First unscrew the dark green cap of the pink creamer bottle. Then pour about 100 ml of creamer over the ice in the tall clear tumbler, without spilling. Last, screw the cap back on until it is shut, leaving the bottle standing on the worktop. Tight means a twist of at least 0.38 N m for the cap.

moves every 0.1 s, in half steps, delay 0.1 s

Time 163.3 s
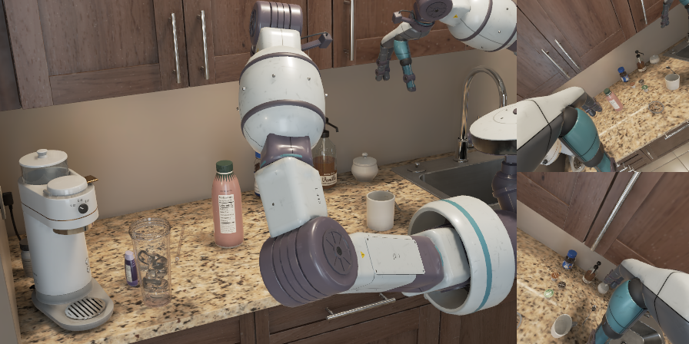C521 R586612696500600499463501593119t521486652i530630654m506630655e697604699 L499605587500600500538500408119t521514652i530370654m506370654e514626478

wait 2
R500502500
Re502496501 L500502500e498498499
Le497498497
Re504490501 Le497496495
Re505490503 Le495494495
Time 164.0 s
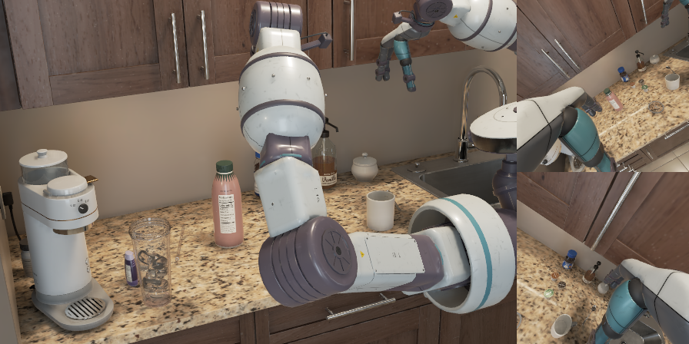C521 R586612696500600499463501593119t521486652i530630654m506630655e697604699 L499605587500600500538500408119t521514652i530370654m506370654e513626477

Re505488503 Le495492495
Re507486502 Le494492493
Re507486502 L501502502e494492493
R501502502e509482502 Le494490491
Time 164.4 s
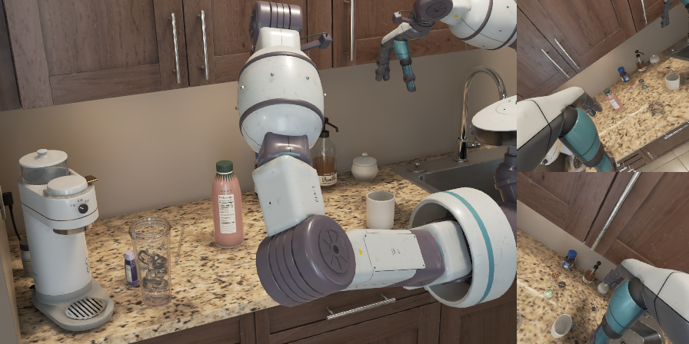C521 R586612695500600499463501593119t521486652i530630654m506630655e698601699 L499605587500600500538500408119t521514652i530370654m506370654e512625476

R501502502e509482504 Le494490491
Re509480504 Le495488491
Re507478504 Le495488491
Re509476502 Le497486488
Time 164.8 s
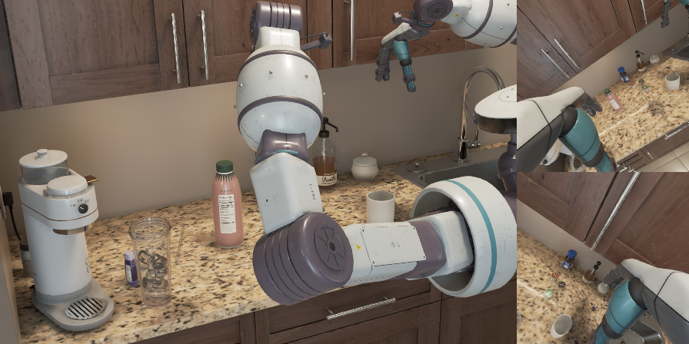C521 R586612696500600499463501593119t521486652i530630654m506630655e700598700 L499605587500600500538500408119t521514652i530370654m506370654e511623474

Re509476502 L501500502e497484488
Re509476502 Le499484488
Re509476502 Le499484488
R501502502e509476502 Le501482487
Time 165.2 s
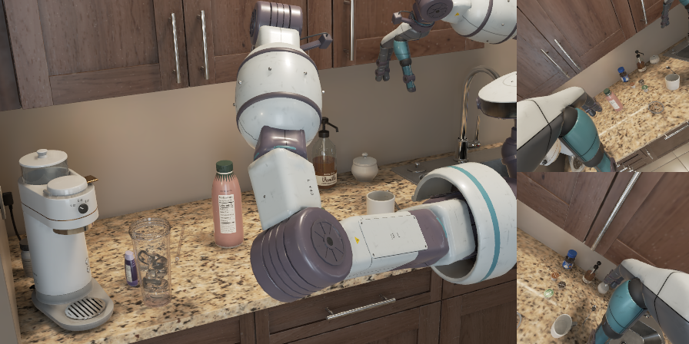C521 R586612695500600499462501593119t521486652i530630654m506630655e701593700 L499605587500600500538500408119t521514652i530370654m506370654e511620472

Re509476502 Le503480487
Re509474502 Le502480485
Re508472500 Le504476484
R498500501e508470500 Le506474484
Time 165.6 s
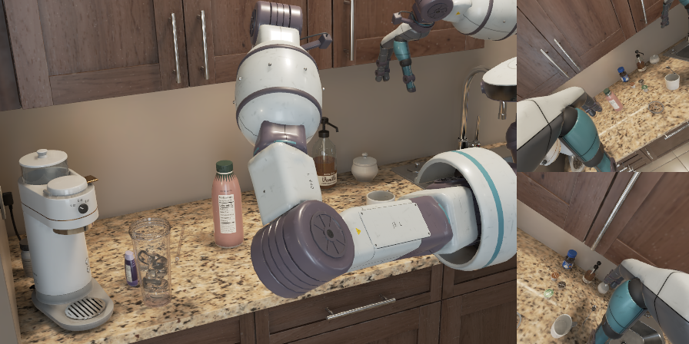C521 R586612696500600499463501593119t521486652i530630654m506630655e703587701 L499605587500600500538500408119t521514652i530370654m506370654e511616469

Re508470498 L502500501e506472484
Re510470497 Le506472484
Re511468495 Le506470482
Re511466493 Le507468480
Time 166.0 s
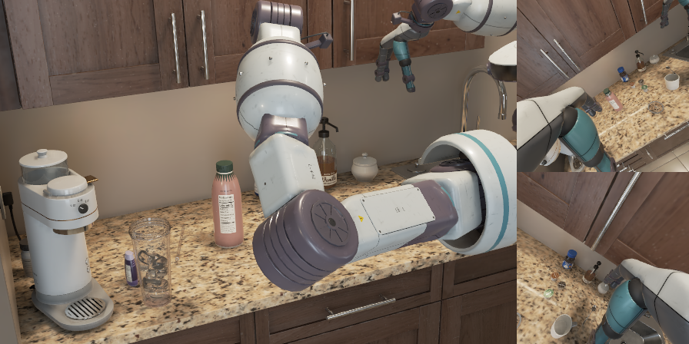C521 R585612696500600499463501593119t521486652i530630654m506630655e705581700 L499605587500600500538499408119t521514652i530370654m506370654e512611466

Re512464491 Le507466480
R500500500e511464489 Le506466482
Re511466489 L500498500e504468482
Re511466487 Le502468483
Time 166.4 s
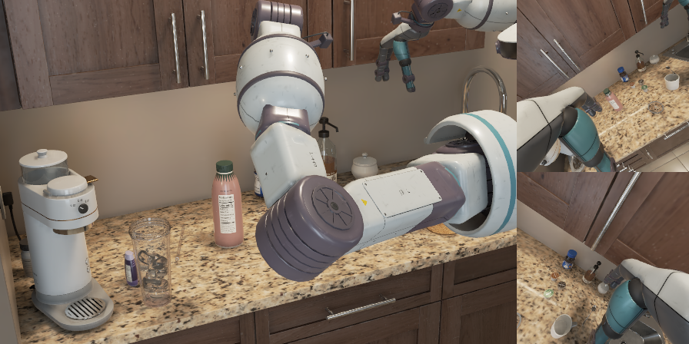C521 R586612696500600499463501593119t521486652i530630654m506630655e707574699 L499605587501600500539499408119t521514652i530370654m506370654e513604462

R500500500e510466485 Le500472484
R500498500e508470485 L502498499e498476486
R500498500e507476486 Le497480490
Re507480488 Le497484490
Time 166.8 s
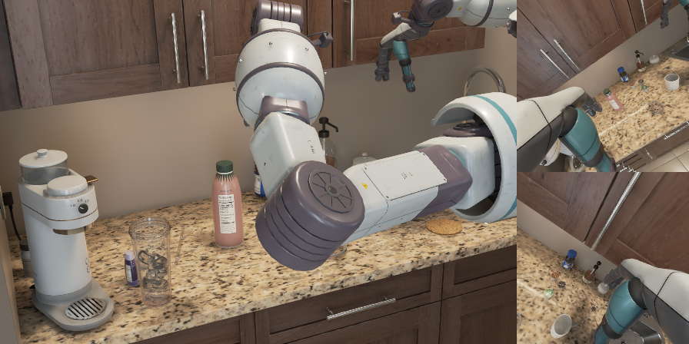C521 R586612696500600499463501593119t521486652i530630654m506630655e708567696 L499605587501600499539499408119t521514652i530370654m506370654e513598459

Re505482488 L500498500e498488492
R500496500e506486490 L500496500e498490494
Re504488491 Le498492494
L502496499
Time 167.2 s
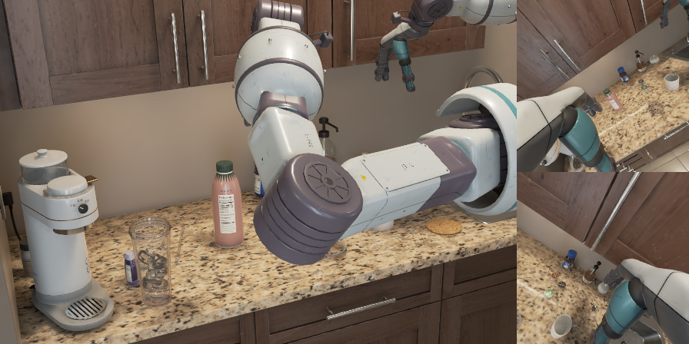C521 R585612696500600499463501593119t521486652i530630654m506630655e709564693 L499605587501600499539499408119t521514652i530370654m506370654e512595458

hold
hold
hold
hold
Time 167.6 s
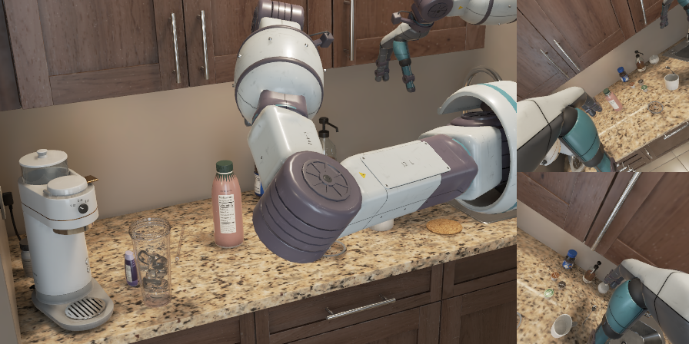C521 R585612696500600499463501593119t521486652i530630654m506630655e709563693 L499605587500600499539499408119t521514652i530370654m506370654e512594458

hold
E500502
E498519
E495547
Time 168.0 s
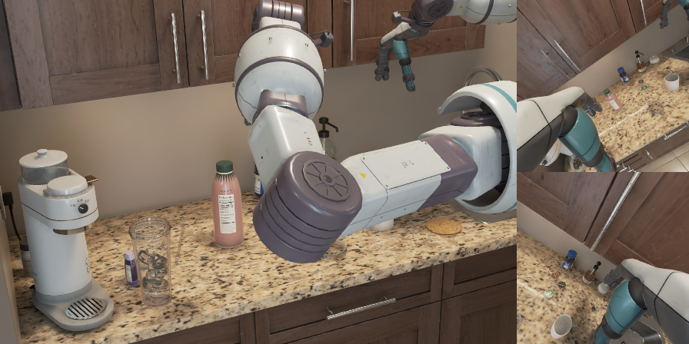C521 R586612696500600499463501593119t521486652i530630654m506630655e710563693 L499605587500600500539499408119t521514652i530370654m506370654e512594458

E492575
E491588
E492577
hold
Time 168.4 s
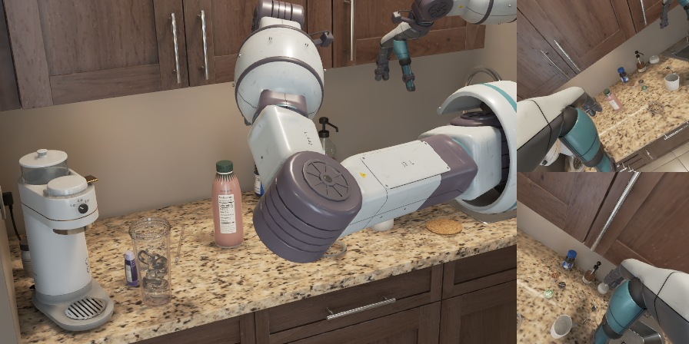C521 R585612696500600499463501593119t521486652i530630654m506630655e710563693 L499605587500600500539499408119t521514652i530370654m506370654e512594458

hold
hold
hold
hold
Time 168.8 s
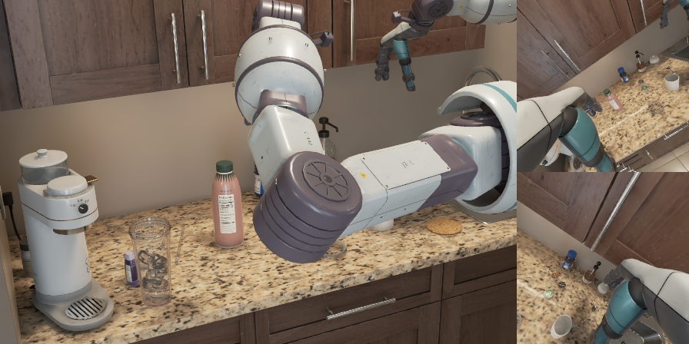C521 R586612696500600499463501593119t521486652i530630654m506630655e710563693 L499605587500600500539499408119t521514652i530370654m506370654e512594458

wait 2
Rt500502501i500498501m500497500 L502500506500502500500
Rt500506501i500494501m500494500 L502504514497502499500
Rt500509501i500491501m500491500 L505508530492504496500
Rt500510501i500490500m500490500 L510512545490506495500
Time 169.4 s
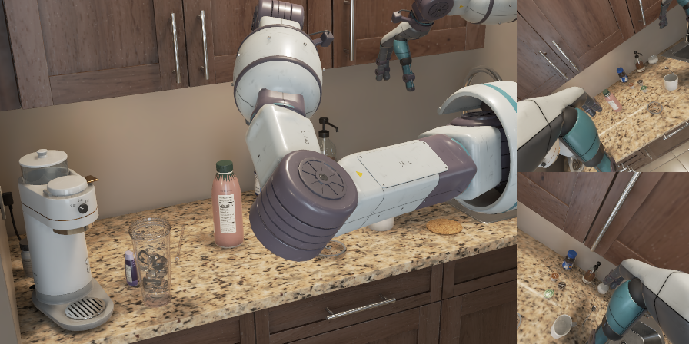C521 R586612695500600499463501593114t522491653i530624655m506626654e710563693 L499605589501600498538498407119t521514652i530370654m506370654e511594459

Rt500510500i500491500m500489500 L516518564487508492500
Rt500510500i500491500m500489500 L520522578486510490500
Rt500511500i500490500m500489500 L527528594485512486500
R500500500t500510500i500490500m500490500 L532534607486514483500
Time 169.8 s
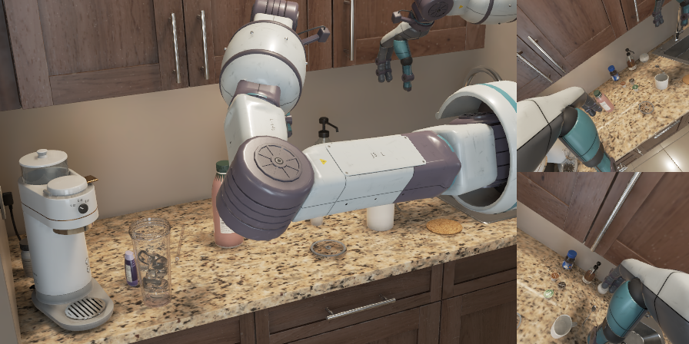C521 R585612696500600499463501593088t522504653i530612655m506612654e709563693 L503609601507599489532487406119t521514652i530370654m506370654e498594474

R499504498t500510500i500495500m500497500 L537542625489518478500
R498508494t500499500i500501500 L541548636492520473500
R496516487t500499500i500499500m500498500 L543556644497520465500e449558659
R495522478500502500500t500506500i500495500 L546562645504518461500
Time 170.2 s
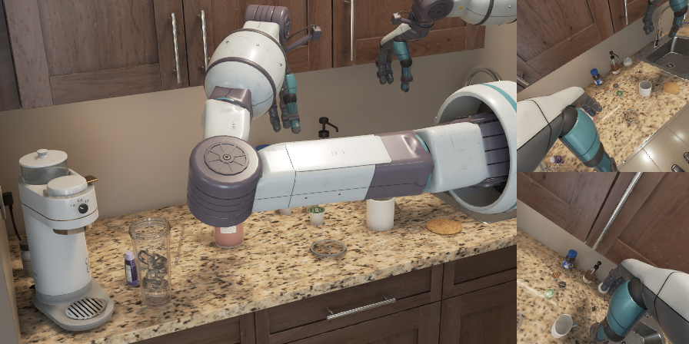C521 R585613695500600499463501593075t522511653i530606655m506606654e709563693 L512618627522595480516476404119t521514652i530370654m506370654e482604506

R492530467t501523498i500485499m500492499 L546564641513516454500
R489538459t500501500i500499500m500499500 L544572633520514450500
R481544453502502499500 L539574624531508444500
R470544453502504499500t499488500i500507500 L532578616538498440500
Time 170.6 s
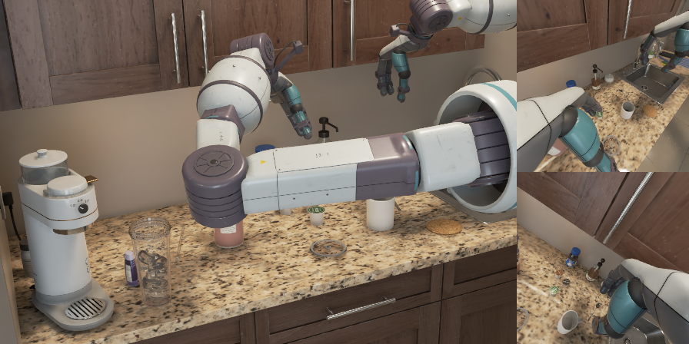C521 R583619688500600499464501593059t522521653i530599655m506602654e706564694 L522632655549585483498482402119t521514652i530370654m506370654e477616531

R460542452500504500500 L525576599542488441500e508552498
R453536456500504500500t500498500 L518574584543480444500e510550484
R453528462500504500500 L511564562538470453500
R455520470500504500500 L507560542530466461500
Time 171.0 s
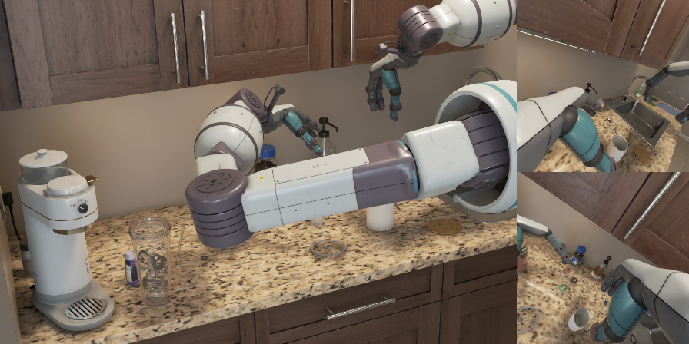C521 R575628679500600500467500594070t521513653i530603654m506603654e694565694 L529646677579561508503509400119t521514652i530370654m506370654e478628535

R457514476500504500500 L503552530528464468500
R456512480500504500500 L501550523523462472500
R455512483500504500500 L497546509518460478500
R453508485501504502500 L492542500513460481500
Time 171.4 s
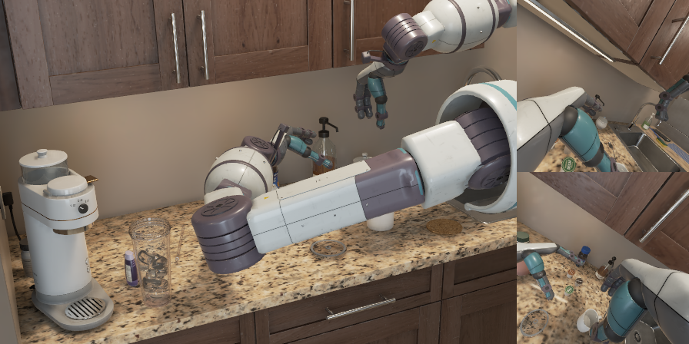C521 R566631674501600500469500595070t521512653i530603654m506603654e682565694 L530656684584540536530522407119t521514652i530370654m506370654e481638529

R453506485 L492540496512460484500
R456506487500504500500 L493538490510462484500
R457506488 L488534483507460487500
R455506489500504500500 L484532476505460488500
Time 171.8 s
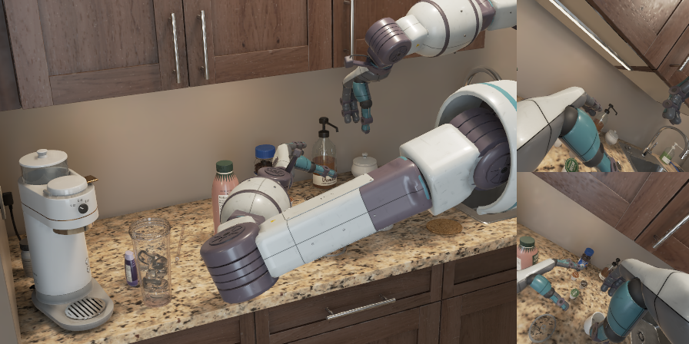C521 R557632672500600500472500596070t521513653i530603654m506603654e671565692 L528664684575528560555523420119t521514652i530370654m506370654e486648520

R455506491 L485530473505460490500e524532457
R451506490501504502500e449498485 L480536462507456487500e522520455
R436508491 L470538444510444484500e522512449
R422506491503504501500 L455540424511432482500e532526442
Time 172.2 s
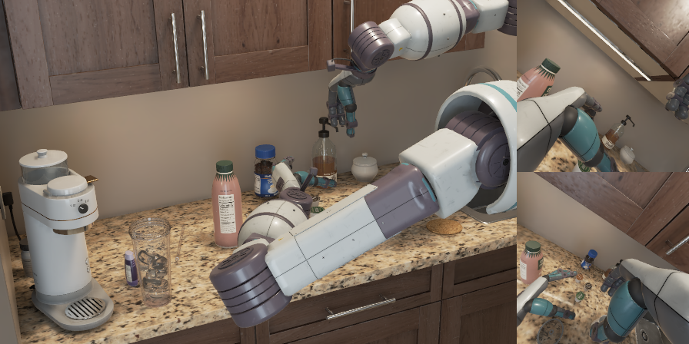C521 R547633670500600500474500597070t521513653i530603654m506603654e661566690 L523671678556520580578520441119t521514652i530370654m506370654e490654511

R414512493500504500500 L442546407512428479500e546546439
R417512497500504500500 L428544405512428479500
R427506500501504502500 L418534419513434481500
R440506502e447532483 L415530437510442486500
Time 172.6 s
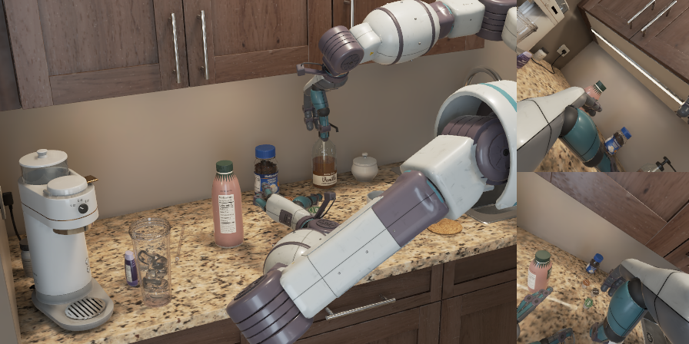C521 R530635669501600499477501597070t521513653i530603654m506603654e646568685 L509680661513508599598511486119t521514652i530370654m506370654e498662499

R453506502501502502500e456546493 L413524456510450491500
R463506503501502502500e467536494 L415518470508458491500
R474504504503502501500e479514492 L423516480506466494500
R484500501 L433508486507472496500
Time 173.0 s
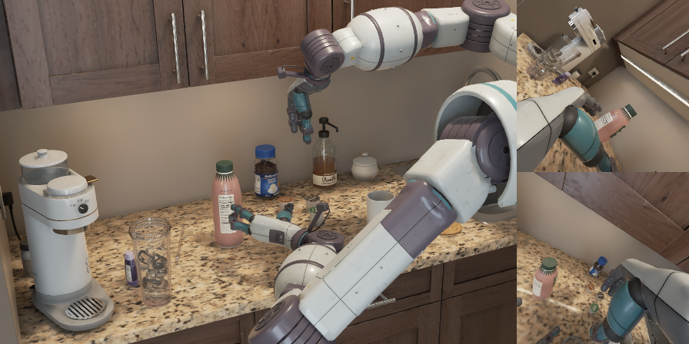C521 R521637670500600499479501598070t521513653i530603654m506603654e636574682 L491685652482503598598503518119t521514652i530370654m506370654e507673496

L446508488505476496500
L461504489503482497500
L473502494502488499500
L484502497502492499500
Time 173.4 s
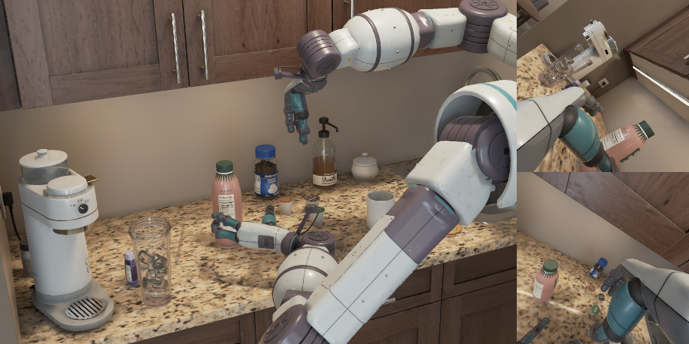C521 R520636669500600500479500598070t521513653i530603654m506603654e634574681 L480687649468500595595500532119t521514652i530370654m506370654e511679498

L492500500
hold
hold
hold
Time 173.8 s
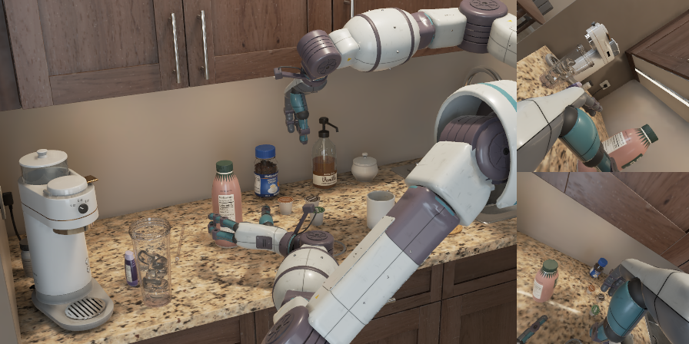C521 R520637670500600500479500598070t521513653i530603654m506603654e634574681 L478687649465500594594500535119t521514652i530370654m506370654e512680499

L497504511
L493510525
L486520550
L480526571e506538565
L474524586
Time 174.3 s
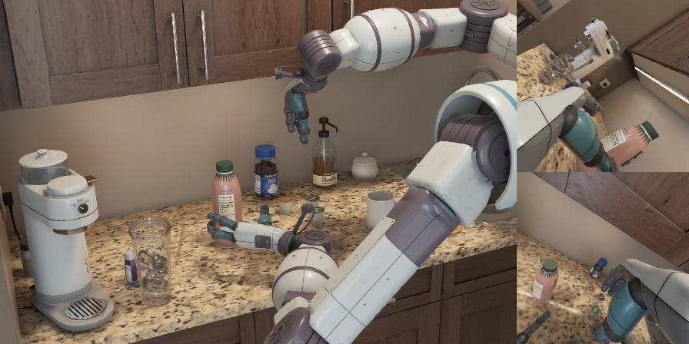C521 R520636670500600500479500598070t521513653i530603654m506603654e634574681 L477689654465500594594500535119t521514652i530370654m506370654e513684503

L473514588
L472508584
L472500578
L477498566
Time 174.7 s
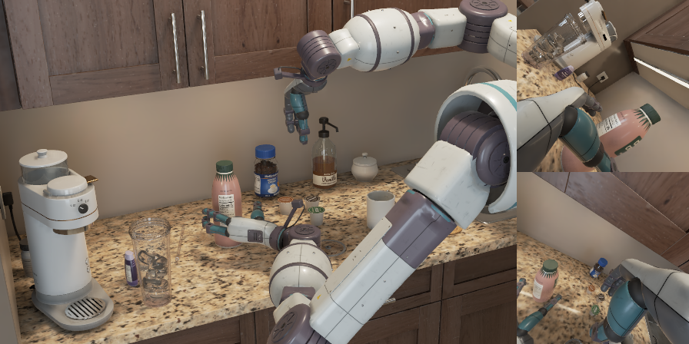C521 R520637670500600500479500598070t521513653i530603654m506603654e634574681 L471692671465499594594500535119t521514652i530370654m506370654e514692520

L481498552e495506550
L486500536
L492500521
L497500509
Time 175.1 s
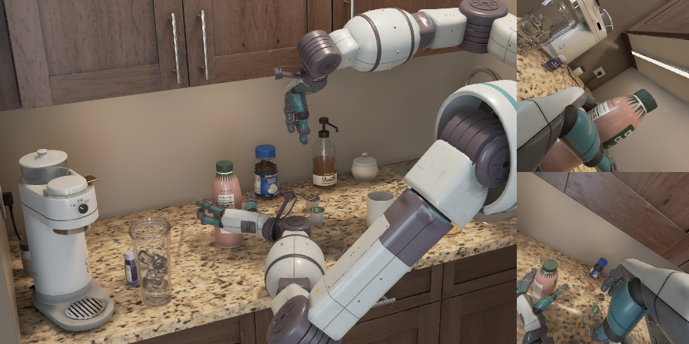C521 R520637670500600500479500598070t521513653i530603654m506603654e634575681 L467692683465500594594500535119t521514652i530370654m506370654e514694531

hold
L500500500
R500500500 Lt500499500i500502500m500502500
Lt500496501i500505501m500505500
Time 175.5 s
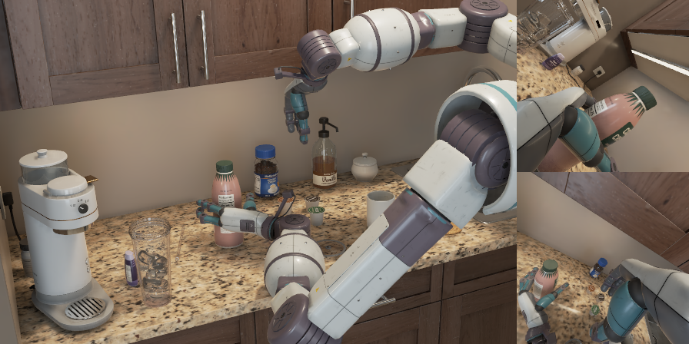C521 R520636670500600500479500598070t521513653i530603654m506603654e634574681 L467692684465500594594500535119t521514652i530370654m506370654e514694533

Lt500496501i500505501m500505500
Lt500494501i500507500m500505500
Lt500493501i500506500m500505500
Lt500494500i500505500m500505500
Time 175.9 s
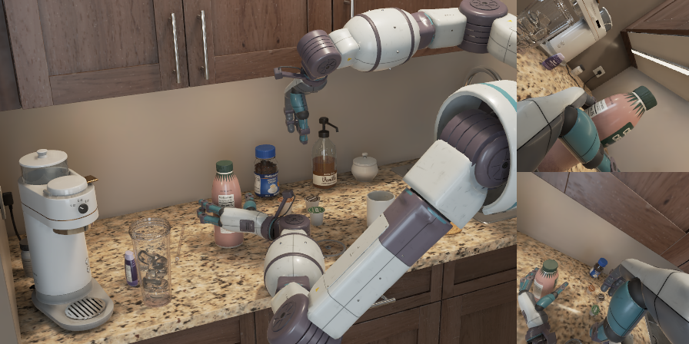C521 R520636670500600500479500598070t521513653i530603654m506603654e634574681 L467692684465500594594500535112t522509653i530377655m506375654e514694532

Lt500496500i500505500m500505500
Lt500496500i500505500m500505500
Lt500495500i500505500m500505500
Li500505500m500505500
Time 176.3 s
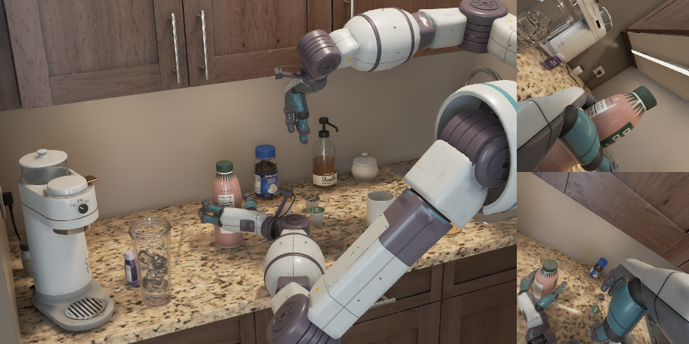C521 R520636670500600500479500598070t521513653i530603654m506603654e634574681 L467692684465500594594500535098t522502653i530385655m506382654e514694532

Lt500496500i500505500m500505500
Lt500496500i500505500m500505500
Lt500496500i500505500m500505500
Lt500496500i500505500m500505500
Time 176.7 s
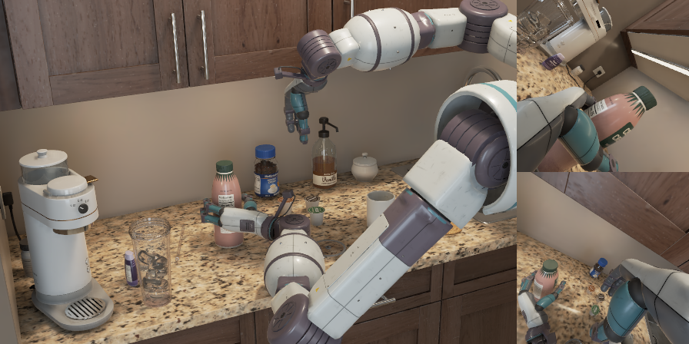C521 R520636670500600500479500598070t521513653i530603654m506603654e634574681 L467692684465500594594500535087t522496653i530391654m506388654e514694532

Lt500496500i500505500m500505500
Lt499496500i500505500m500505500
Lt499496500i500501500m500505500
Lt500496500m500505500
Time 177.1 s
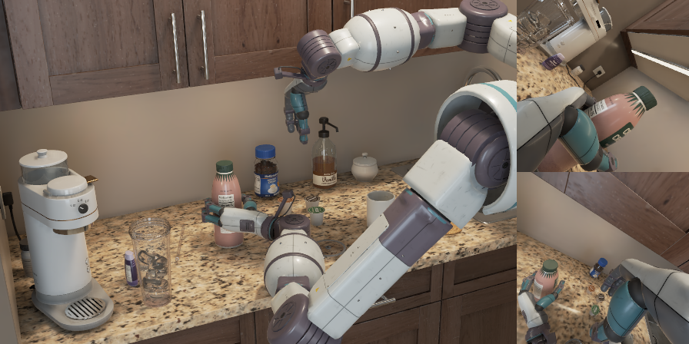C521 R520636670500600500479500598070t521513653i530603654m506603654e634574681 L467692684465500594594500535076t522492653i530396654m506394654e514694532

Lt500496500i500499500m500505500
Lt500496500m500505500
Lt500496500m500505500
Lt500496500m500501500
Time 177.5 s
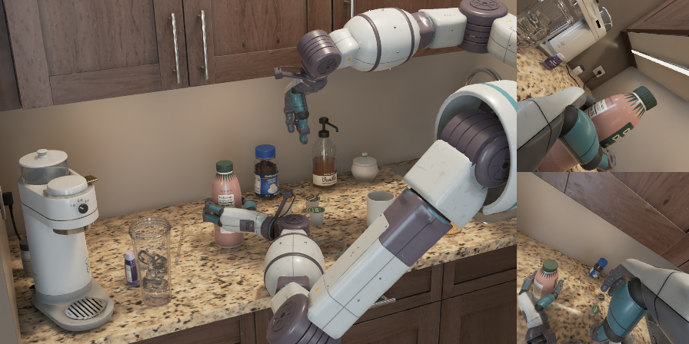C521 R520636670500600500479500598070t521513653i530603654m506603654e634574681 L467692684465500594594500535069t521487653i530396654m506400654e514694532

Lt500496500m500499500
Lt500496500
Lt500496500
Lt500496500
Lt500496500
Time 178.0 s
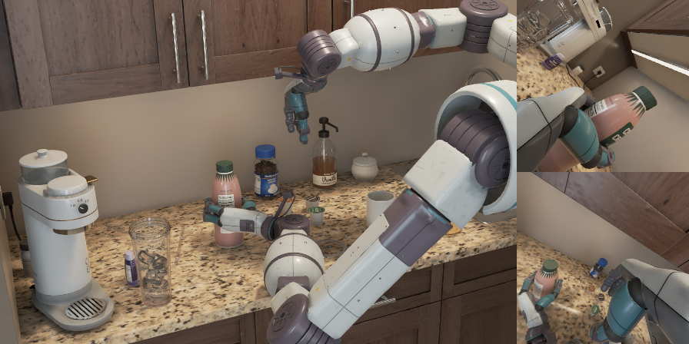C521 R520636670500600500479500598070t521513653i530603654m506603654e634574681 L467692684465500594594500535062t521481653i530396654m506400655e514694532

hold
Lt501487498i500511500m500506499
Lt502471493i500522498m500511498
Lt504459487i500530495m500516496
Lt503461488
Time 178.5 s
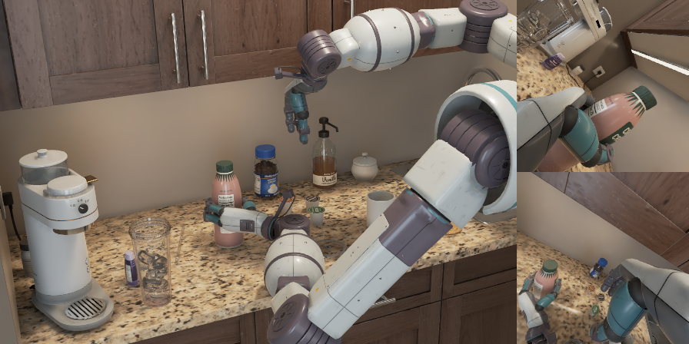C521 R520636670500600500479500598070t521513653i530603654m506603654e634574681 L467692684465500594594500535053t522475652i530400654m506403654e514694533

Lt503460488i500528495m500515496
hold
hold
hold
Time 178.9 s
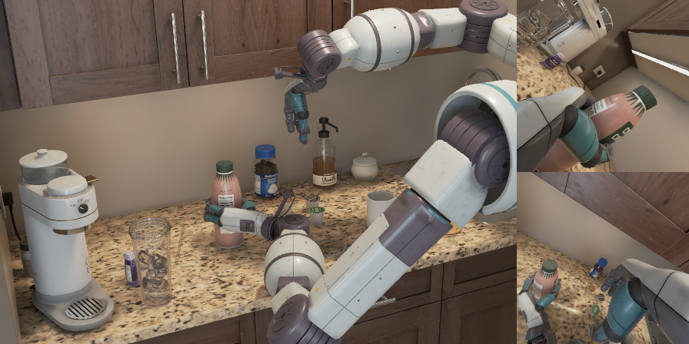C521 R520636670500600500479500598070t521513653i530603654m506603654e634574681 L467692684465499594594499535051t522474652i530402653m506405654e515695533

hold
hold
L500500500498502501500
hold
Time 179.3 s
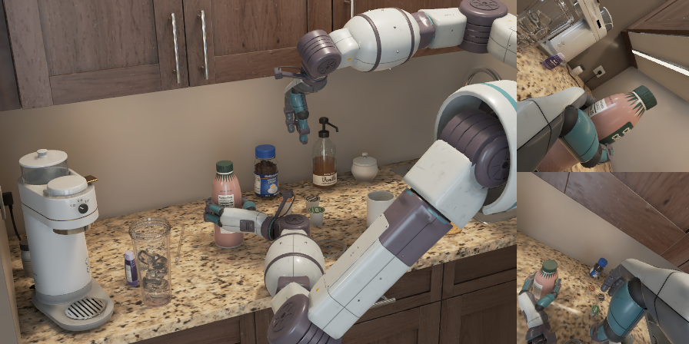C521 R520636670500600500479500598070t521513653i530603654m506603654e634574681 L467692684465499594594499535051t522474652i530402653m506405654e515695533

hold
R498500501500502500500 L501494497
R496502499 L501488497
R489504499500506500500 L505482496
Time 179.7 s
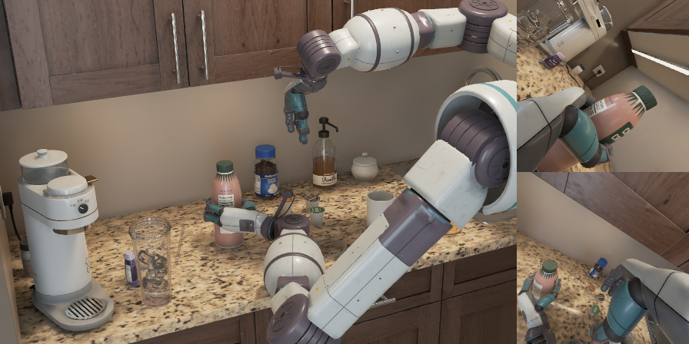C521 R519637670500600500480500598070t521513653i530603654m506603654e634574681 L467692684466500594594499534050t521474652i530402653m506405654e514694532

R484504497500508500500 L515476493501498502500
R480506496500512500500 L534482487500494500500
R477508495500514500500 L551488482498490501500t508461488i499526496
R472510496500516500500 L562494478498488501500
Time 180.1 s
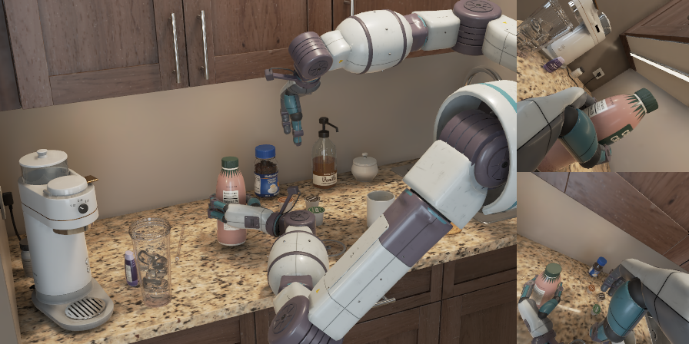C521 R516638669500600500486500599070t521513653i530603654m506603654e630575679 L471689682463499593593499537050t518474652i531402653m506405654e515695532

R467510496500516500500 L566494475500488500500
R467512496500518500500 L567500475499486498500e535528504
R467512496501518502500 L566498475500486500500
R467510494503518501500 L566498477500488500500
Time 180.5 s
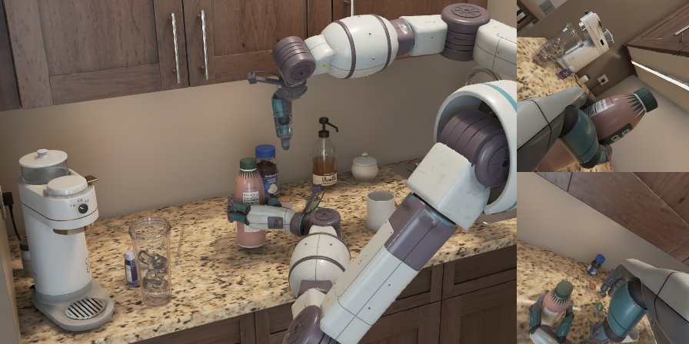C521 R509640669500600499498501600070t521513653i530603654m506603654e622577673 L484689677455500589589500545050t519474652i530402653m506405654e522700531

R469512495502518499500 L566500477500488500500
R474516496500516500500 L557500480500490500500t508460488
R480522498500512500500 L546502486500492500500
R487526498 L529510491500494500500
